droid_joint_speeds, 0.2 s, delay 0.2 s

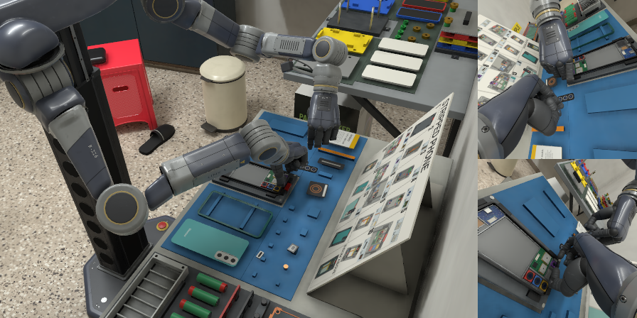R joints 18 56 -74 77 73 -61 -49, 499 61 18, 18 3 -98, -6 100 2, 10, tips 17 29 106, 17 66 108, 6 43 73, -10 40 64, -21 39 57. L joints 45 53 -61 77 80 -82 -50, 520 166 49, -6 -8 -99, -34 94 -5, 0, tips 21 -44 80, 18 -48 125, 6 -43 74, -10 -40 66, -22 -39 60. Torso joints 587. Base. Camera 798 -706 834, -36 64 -67, 89 46 -5

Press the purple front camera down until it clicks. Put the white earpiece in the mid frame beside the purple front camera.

[0.57, -0.03, -0.15, 0.39, -0.01, 0.02, -0.08, 0.90, 0.000, 0.000, 0.000, 0.000, 0.000, 0.000, 0.000, 0.000, 0.000, 0.000, 0.000, 0.000, 0.000, 0.000, 0.000, -0.18, -0.09, -0.09, 0.21, -0.16, 0.16, 0.34, 1.00, 0.000, 0.000, 0.000, 0.000, 0.000, 0.000, 0.000, 0.000, 0.000, 0.000, 0.000, 0.000, 0.000, 0.000, 0.000, -0.002, 0.000, 0.000, 0.00]
